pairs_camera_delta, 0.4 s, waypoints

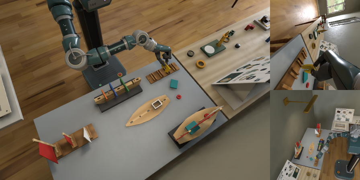R 176 -153 905, 34 82 47, 86 -47 20, 0, tips 15 36 124, 17 52 125, 6 44 65, -9 41 58, -21 40 52. Base. Camera 825, 6 -44 -89

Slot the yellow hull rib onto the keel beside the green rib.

position x=-78 y=+26 z=-61 grip=+1 thumb thumb_x=+2 thumb_y=+10 thumb_z=-3 index index_x=+2 index_y=-11 index_z=-4 middle middle_x=+0 middle_y=+1 middle_z=-1 ring ring_x=-1 ring_y=+1 ring_z=-1 little little_x=+0 little_y=+1 little_z=-2 | base forward=+0 left=+0 turn_left=+0.0
